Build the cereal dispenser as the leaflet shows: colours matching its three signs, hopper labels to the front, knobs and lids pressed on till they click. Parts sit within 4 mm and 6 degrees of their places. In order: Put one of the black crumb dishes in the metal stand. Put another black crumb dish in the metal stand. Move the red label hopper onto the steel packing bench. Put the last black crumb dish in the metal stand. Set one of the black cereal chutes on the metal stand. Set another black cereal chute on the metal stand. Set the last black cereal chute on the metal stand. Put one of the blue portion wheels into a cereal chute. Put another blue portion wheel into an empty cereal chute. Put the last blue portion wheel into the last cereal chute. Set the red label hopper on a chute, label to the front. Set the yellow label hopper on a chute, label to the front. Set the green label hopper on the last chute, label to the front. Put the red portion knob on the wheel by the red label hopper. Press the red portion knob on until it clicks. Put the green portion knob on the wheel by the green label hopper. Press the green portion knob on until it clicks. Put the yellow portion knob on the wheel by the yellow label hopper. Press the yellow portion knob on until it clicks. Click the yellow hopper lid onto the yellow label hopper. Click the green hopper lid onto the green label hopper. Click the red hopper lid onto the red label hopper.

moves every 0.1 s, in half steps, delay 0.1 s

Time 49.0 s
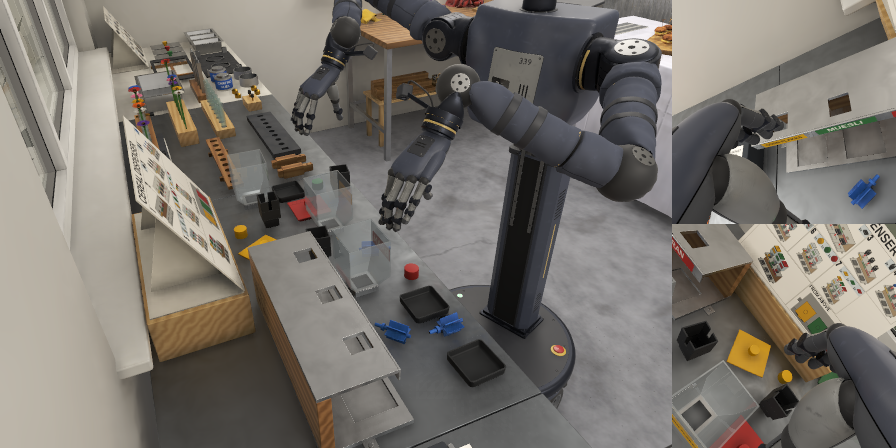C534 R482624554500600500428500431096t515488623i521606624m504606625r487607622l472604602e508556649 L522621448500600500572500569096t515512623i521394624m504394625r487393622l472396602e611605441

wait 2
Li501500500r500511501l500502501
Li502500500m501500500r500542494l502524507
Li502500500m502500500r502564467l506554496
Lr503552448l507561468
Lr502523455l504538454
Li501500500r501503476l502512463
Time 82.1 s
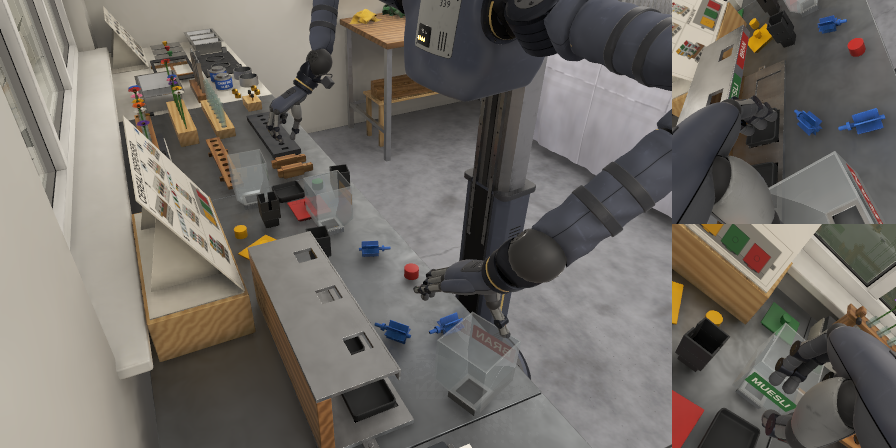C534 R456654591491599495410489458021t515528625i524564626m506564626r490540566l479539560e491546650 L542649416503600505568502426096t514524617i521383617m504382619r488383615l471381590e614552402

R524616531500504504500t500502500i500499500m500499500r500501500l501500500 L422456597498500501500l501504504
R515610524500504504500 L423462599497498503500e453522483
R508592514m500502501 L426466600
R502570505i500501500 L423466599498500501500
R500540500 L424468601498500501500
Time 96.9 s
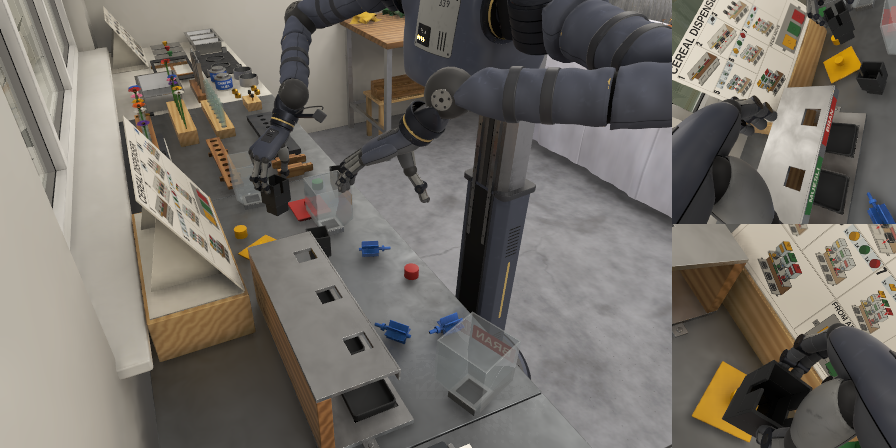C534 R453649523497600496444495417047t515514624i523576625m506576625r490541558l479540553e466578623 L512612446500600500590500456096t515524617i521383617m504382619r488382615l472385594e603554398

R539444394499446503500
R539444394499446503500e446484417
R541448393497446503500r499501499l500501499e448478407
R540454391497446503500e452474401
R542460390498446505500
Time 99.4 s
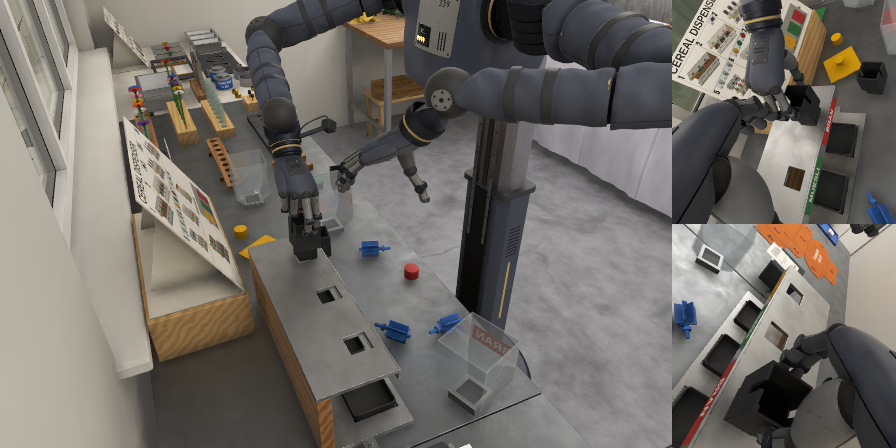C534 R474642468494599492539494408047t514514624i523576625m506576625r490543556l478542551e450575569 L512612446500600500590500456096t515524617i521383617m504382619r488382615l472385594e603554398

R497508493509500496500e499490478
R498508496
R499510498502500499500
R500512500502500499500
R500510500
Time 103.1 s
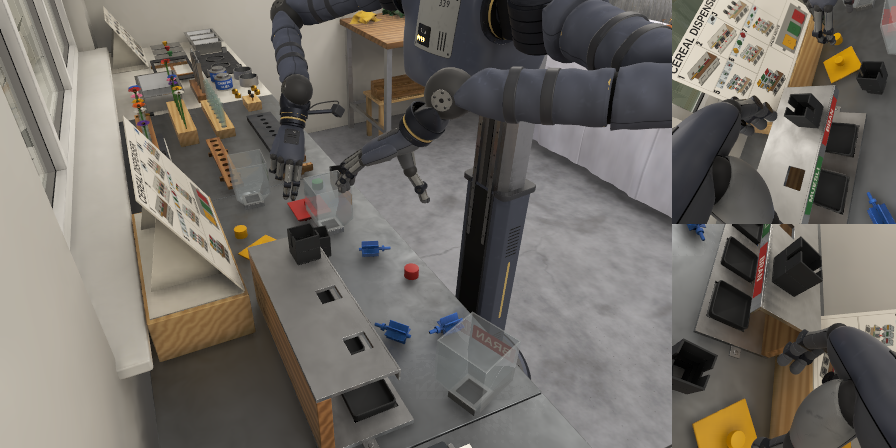C534 R462648518479598501502501400070t515504624i524589625m506589625r490540566l479539559e460573617 L512612446500600500590500456096t515524617i521383617m504382619r488382615l472385594e603554398

B492500523
B487500540
R505498498 L508498499500498500500 B483499554
B479499565
R504498498 L506500499 B477498570
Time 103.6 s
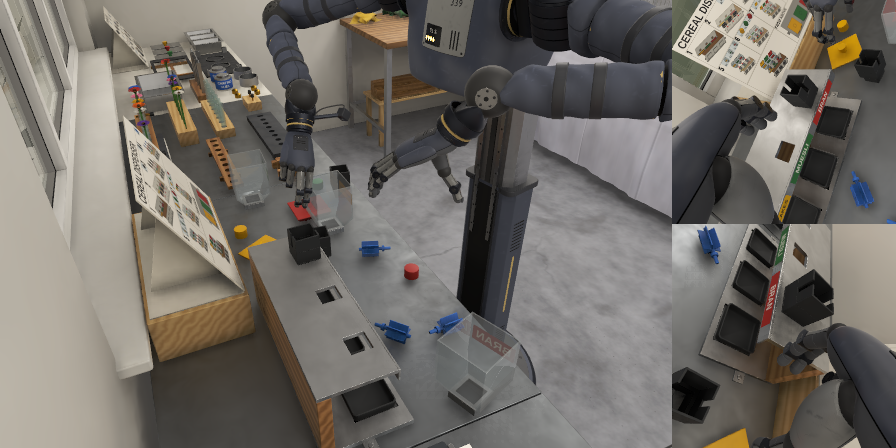C534 R472648506479598497517501402070t515504624i524589625m506589625r490540566l479539559e455573603 L533612442501600500596499471096t515524617i521383617m504382619r488382615l472385594e630554408

L503500501 B477498570
B478499567
R498500501 B480499559
B484499549
B489499535
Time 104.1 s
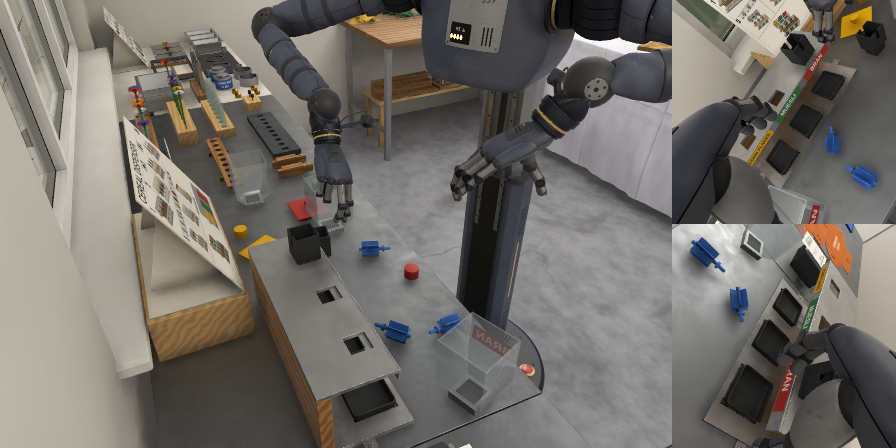C534 R491648490480598492540501408070t515504624i524589625m506589625r490540566l479539559e451573580 L565612443500600500600500494096t515524617i521383617m504382619r488382615l472385594e667554432

L496500500 B494500517
R496502500
R495502502 L493500499
hold
hold
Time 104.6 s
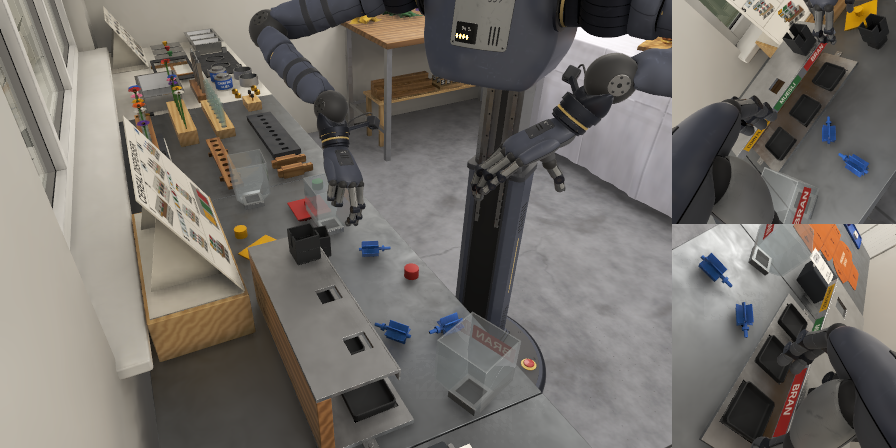C534 R493648489480598492542501409070t515504624i524589625m506589625r490540566l479539559e451573578 L568612443501600500600499497096t515524617i521383617m504382619r488382615l472385594e671554436

hold
hold
hold
hold
R480512524499504503500t500499500i500501500m500501500
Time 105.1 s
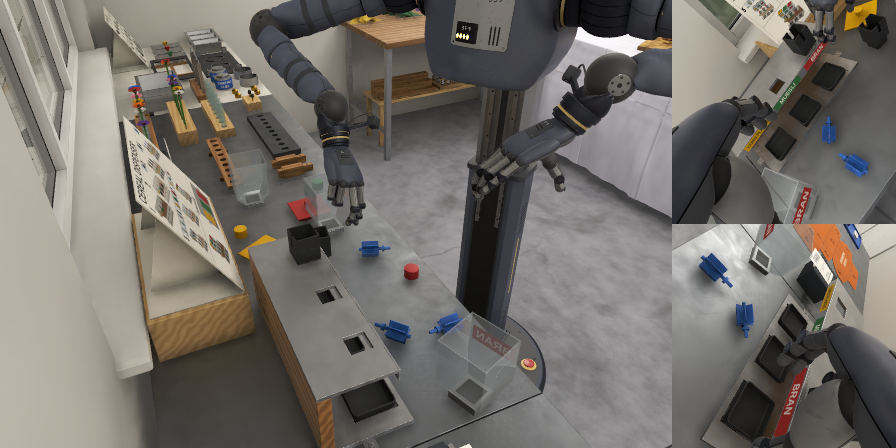C534 R493648489480598492542501409070t515504624i524589625m506589625r490540566l479539559e451573578 L569612443500600500600500497096t515524617i521383617m504382619r488382615l472385594e671554436

R463524551498510505500
R450538574496516506500i500501500
R443548584494520507500
R444560581495520509500
R453566566495518509500
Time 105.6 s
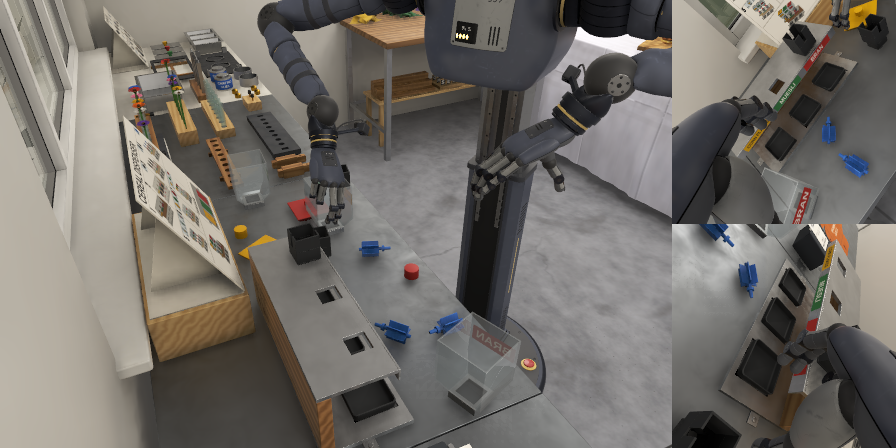C534 R480659507473596492529500404072t515503624i524590625m506590625r490540566l479539559e456572597 L569612444500600500600500497096t515524617i521383617m504382619r488382615l472385594e671554436

R470568537498512505500
R489560514
R498536501501502502500
hold
hold
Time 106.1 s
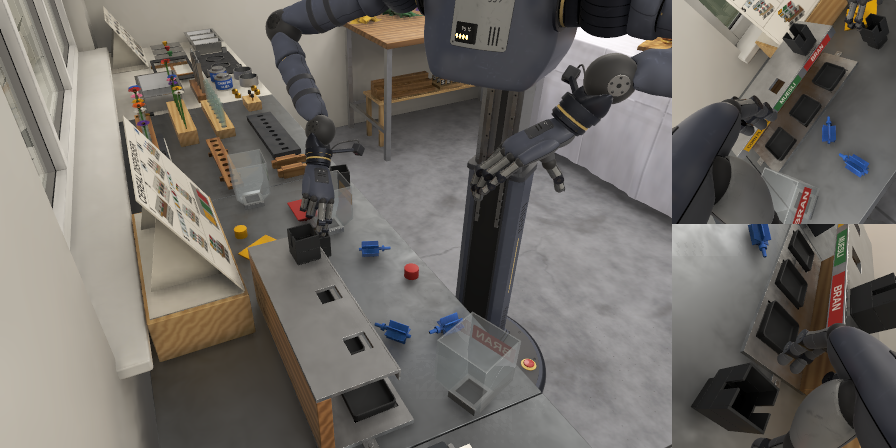C534 R476671512470595493523500403072t515503624i524590625m506590625r490540566l479539559e459577599 L569612443500600500600500497096t515524617i521383617m504382619r488382615l472385594e671554436

hold
hold
R501528497t500505500i500496500m500496500
R503552497t500506500i500495500m500495500e507532482
R504550498t500506500i500495500m500495500e508532483
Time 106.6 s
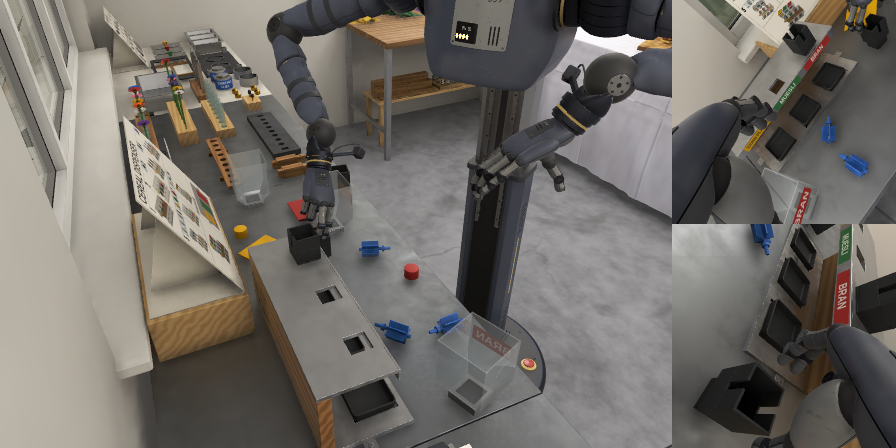C534 R476676512470595493523500403065t515507624i524587625m506587625r490540566l479539559e459581597 L569612443500600500600500497096t515524617i521383617m504382619r488382615l472385594e671554436

R500534500t500505500i500495500m500495500e508522492
R501518502t500505500i500495500m500495500e505512498
Rt500505500i500495500m500495500e502502499
Rt500504500i500495500m500495500
Rt500504500i500495500m500495500
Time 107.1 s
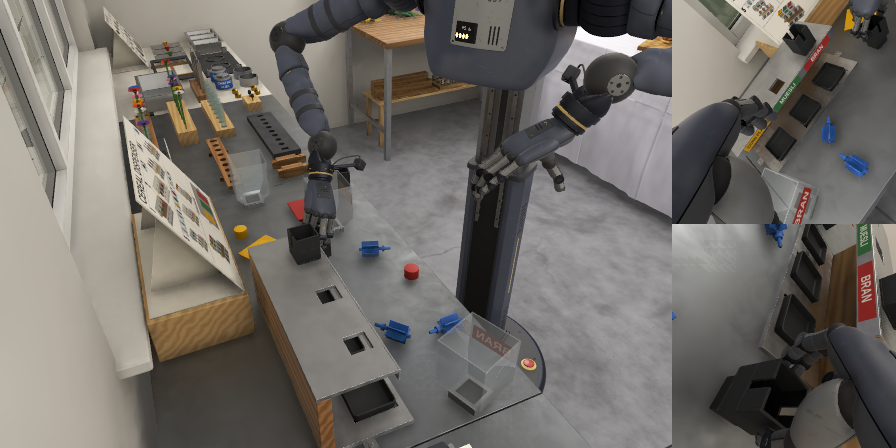C534 R476681512470595493523500403051t515513624i524580625m506580625r490540566l479539559e461584596 L569612443500600500600500497096t515524617i521383617m504382619r488382615l472385594e671554436

Rt500499500i500495500m500495500
Rt500502500i500499500m500499500
Rt501510499i500497499m500498499r500500498l500501499
Rt501518498i499495499m500495499r500500497l500500497
Rt501519497i499493499m500493498l501500497
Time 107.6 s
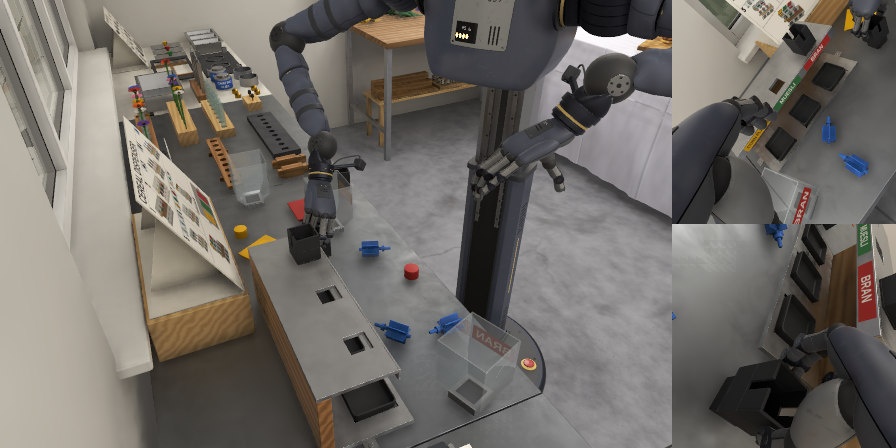C534 R476681512470595493523500403048t515515624i524578625m506578625r490540564l479539558e461584596 L569612443500600500600500497096t515524617i521383617m504382619r488382615l472385594e671554436

R500496500t501518497i499490499m500491498r500500497l501500497
R503474497m500490498r500500497l501501497
R507450491
R521430469499498498500r500500497l500500498
R540420446499496498500l500500498
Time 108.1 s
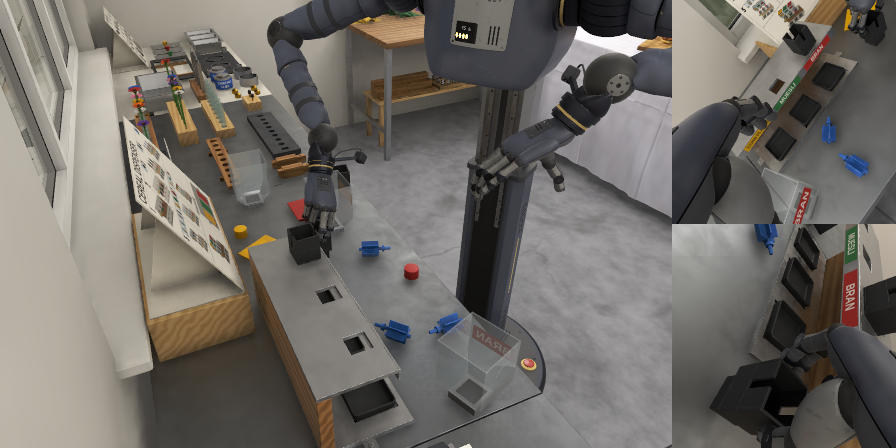C534 R478672509471595492523499403047t515515624i524577625m507577625r490540560l479540554e459580596 L569612443500600500600500497096t515524617i521383617m504382619r488382615l472385594e671554436

R548418425499494498500r500501497l500500498
R549424413498494496500e480500430
R545432404498494496500
R540436397500494496500r500501499l500501499
R537438394500494496500
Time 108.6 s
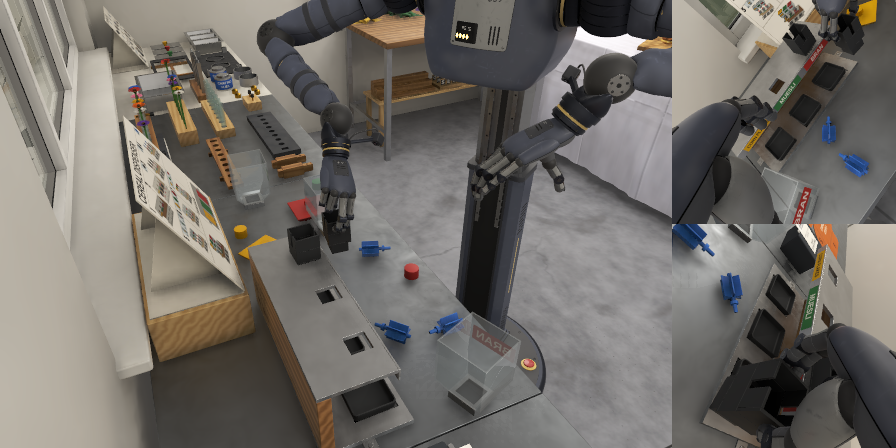C534 R491652485474596490529498404047t515515624i524577625m507577625r490541557l479540552e454580577 L569612443500600500600500497096t515524617i521383617m504382619r488382615l472385594e671554436

R533440392498496496500
R530444389497496497500r499501499l500501499
R526448388498496496500e506486395
R518452385498496496500e513480394
R512458381497496499500e521480397
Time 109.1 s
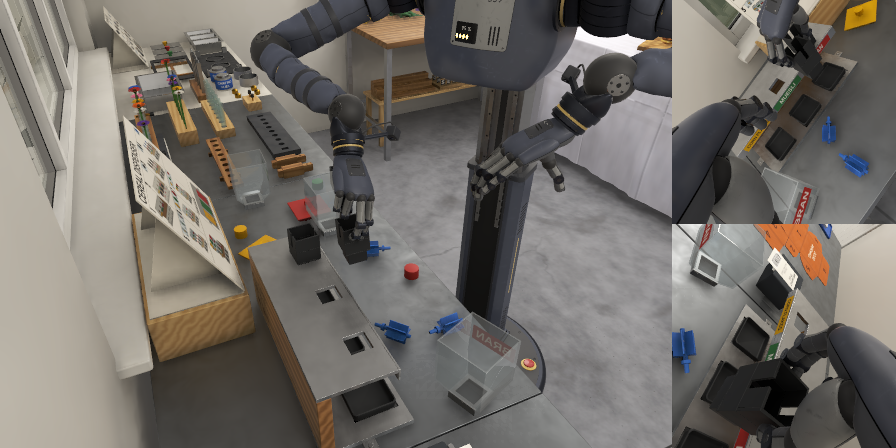C534 R498638455477597489532496405047t515515624i524577625m507577625r490542556l478542551e455578549 L569612443500600500600500497096t515524617i521383617m504382619r488382615l472385594e671554436

R506464378497496499500e529480400
R501472377497496497500e535480404
R497478377497496497500
R492486377497496499500
R492498381496496500500
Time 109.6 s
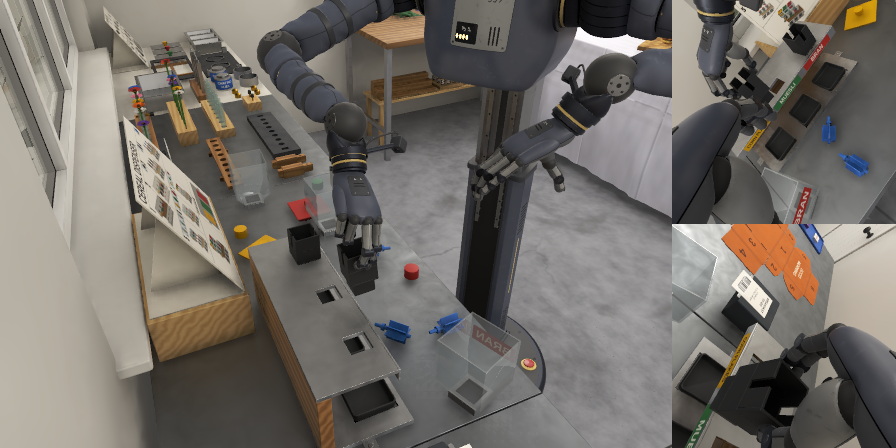C534 R498631422480597487536495407047t515515624i524577625m507577625r490542556l478542551e466573522 L569612443500600500600500497096t515524617i521383617m504382619r488382615l472385594e671554436

R491514395
R492532427497498499500
R496542460497498499500
R496532486
hold
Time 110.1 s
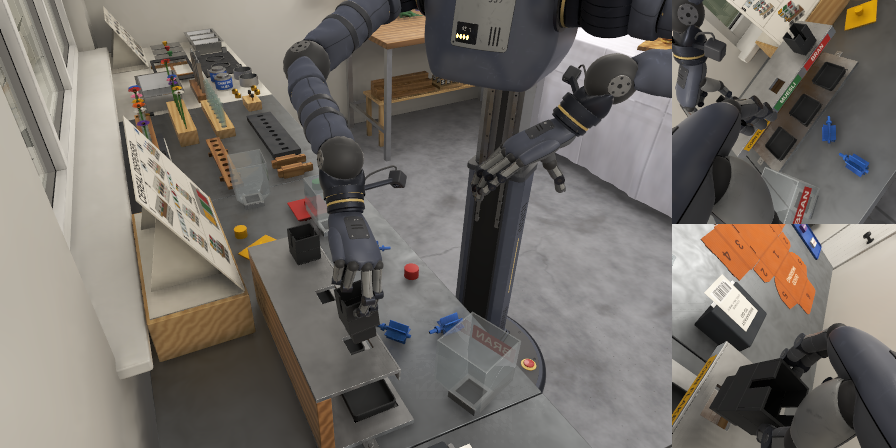C534 R498637404481597485538493408047t515515624i524577625m507577625r490542556l478542551e478576510 L569612443500600500600500497096t515524617i521383617m504382619r488382615l472385594e671554436

hold
R499502503
hold
hold
hold
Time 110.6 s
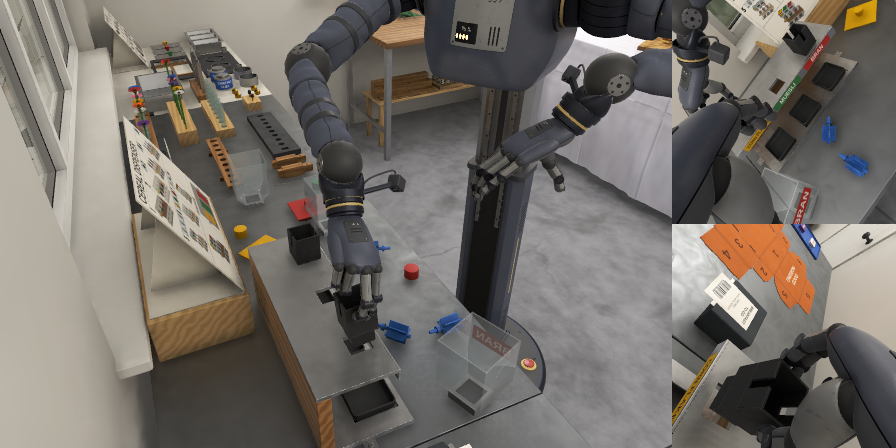C534 R497638405481597484538492408047t515515624i524577625m507577625r490542556l478542551e478576510 L569612443500600500600500497096t515524617i521383617m504382619r488382615l472385594e671554436

R498502501
hold
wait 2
R500502500
R500506500
R498510501
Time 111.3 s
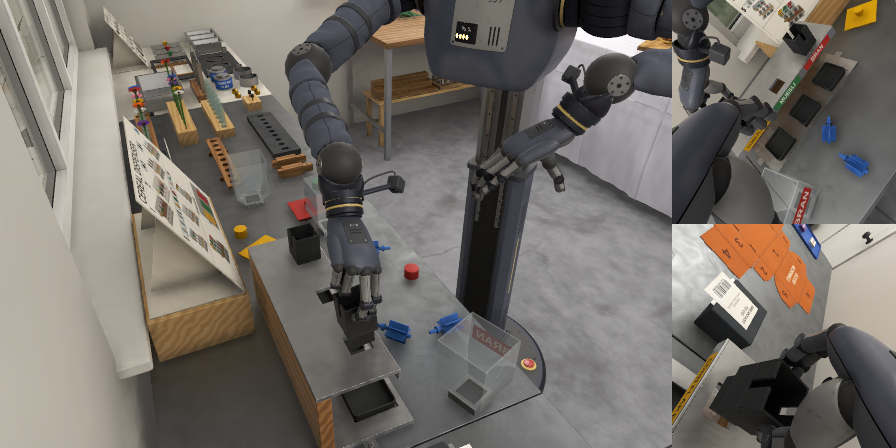C534 R497638405481597484538492408047t515515624i524577625m507577625r490542556l478542551e479576510 L569612443500600500600500497096t515524617i521383617m504382619r488382615l472385594e671554436

R498510501502498499500
R498510501
R500510500
R499508503
R497504503502500504500
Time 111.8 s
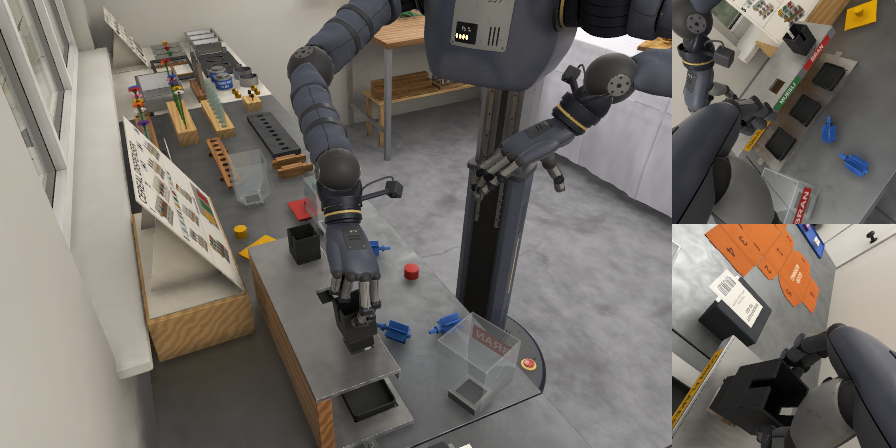C534 R497641405481597485539493408047t515515624i524577625m507577625r490542556l478542551e480578510 L569612443500600500600500497096t515524617i521383617m504382619r488382615l472385594e671554436

R500504500503500507500
R505506498504500509500
R507510497504500509500
R506514499503500507500
R503516501
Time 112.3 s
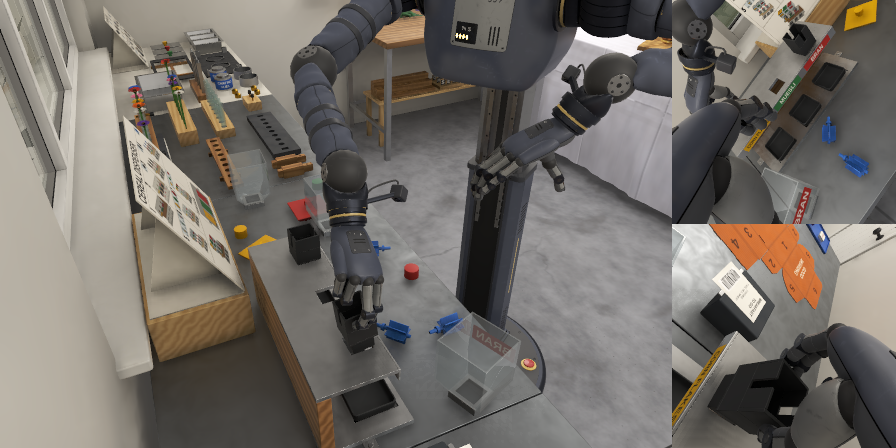C534 R497642404475596487539498408047t514516624i524577625m507578625r490542556l478542551e482577507 L569612443500600500600500497096t515524617i521383617m504382619r488382615l472385594e671554436

R503520503
R499500503
hold
hold
hold
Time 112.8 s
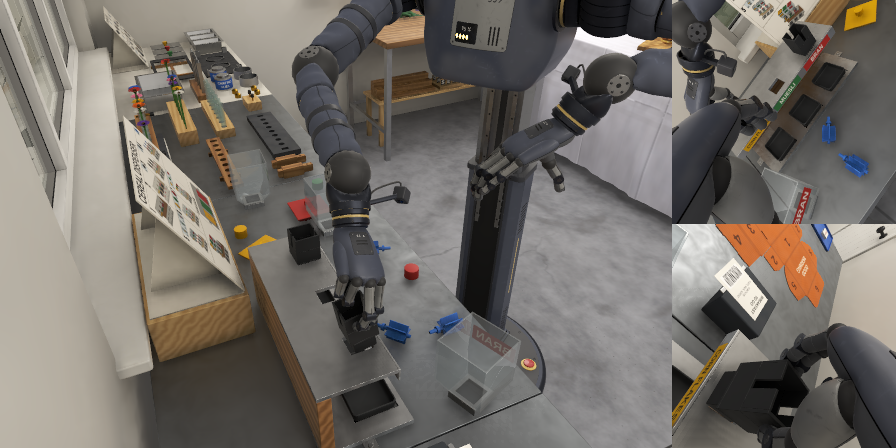C534 R497643404474596488539499408047t515515624i524577625m506577625r490542556l478542551e482577507 L569612443500600500600500497096t515524617i521383617m504382619r488382615l472385594e671554436

hold
hold
R501488502
R499476503498502501500
R498478505491502504500
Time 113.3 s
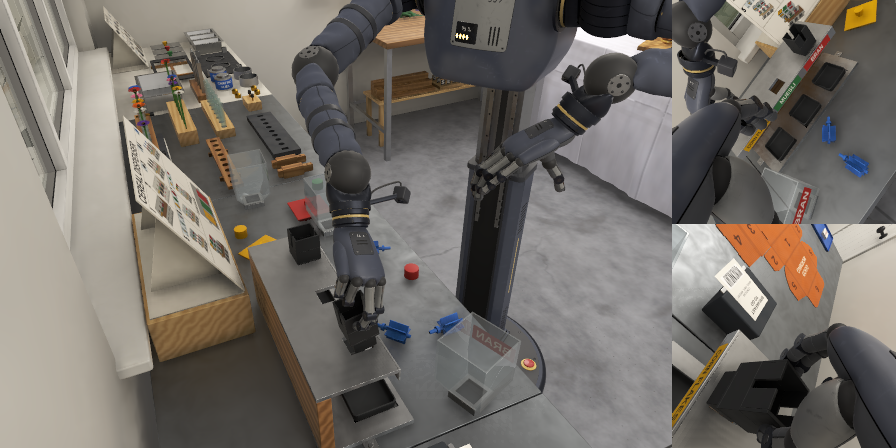C534 R497641405474596487539498408047t515515624i524577625m507577625r490542556l478542551e481576508 L569612443500600500600500497096t515524617i521383617m504382619r488382615l472385594e671554436

R501488506484502509500
R501496506488502507500
hold
R500500500
hold
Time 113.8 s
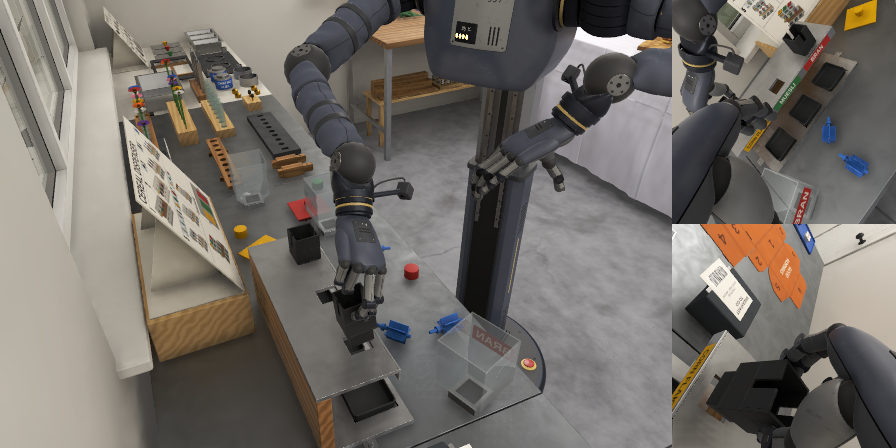C534 R497639405469593480538493408047t515515624i524577625m507577625r490542556l478542551e478577511 L569612443500600500600500497096t515524617i521383617m504382619r488382615l472385594e671554436

hold
hold
hold
R501496502
hold
